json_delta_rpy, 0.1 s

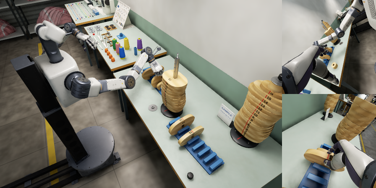R 717 -214 132, 30 -7 -95, -23 -97 0, 7, tips 16 30 124, 19 61 126, 7 44 68, -10 40 61, -21 40 55. L 355 251 334, 12 -32 -94, -32 88 -34, 96, tips 15 12 123, 21 -106 124, 4 -106 125, -13 -107 122, -28 -104 102. Base. Camera -110 -998 998, 44 58 -69, 76 -65 -6

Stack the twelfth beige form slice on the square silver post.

{"right": {"position": {"x": 0.0, "y": 0.2, "z": 2.1}, "grip": 0.00, "middle": {"middle_x": 0.0, "middle_y": 0.0, "middle_z": -1.5}, "little": {"little_x": -0.1, "little_y": 0.5, "little_z": -1.0}}}
